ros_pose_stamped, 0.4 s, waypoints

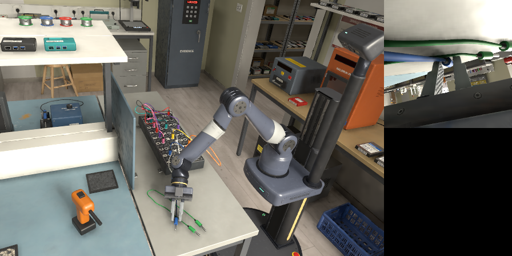R 627 134 15, 34 74 -58, -91 42 0, 18. Base. Camera 997 852 924, -40 -75 -52, -91 41 12
pose: {position: {x: 0.6265, y: 0.1340, z: 0.0151}, orientation: {x: -0.479, y: 0.748, z: 0.249, w: 0.387}}
gripper: {position: 0.0184}
base: {forward: 0.0000, left: 0.0000, turn_left: 0.000}

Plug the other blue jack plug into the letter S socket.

pose: {position: {x: 0.6266, y: 0.1344, z: 0.0177}, orientation: {x: -0.481, y: 0.746, z: 0.248, w: 0.388}}
gripper: {position: 0.0000}
base: {forward: 0.0001, left: 0.0001, turn_left: 0.000}
